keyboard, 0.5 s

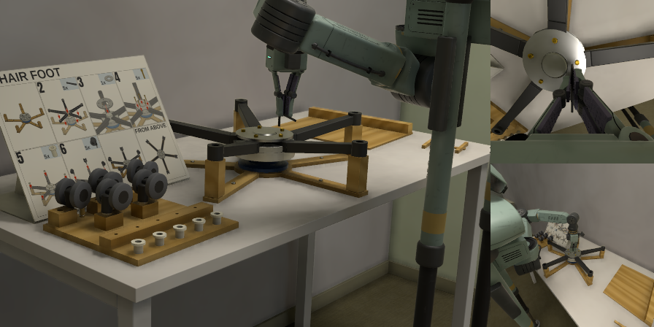R 100 365 1829, -2 100 -1, 94 2 34, 4. Base. Camera 513, 1 26 96, 100 -3 0

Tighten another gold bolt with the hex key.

> d10 w6 q11 x4
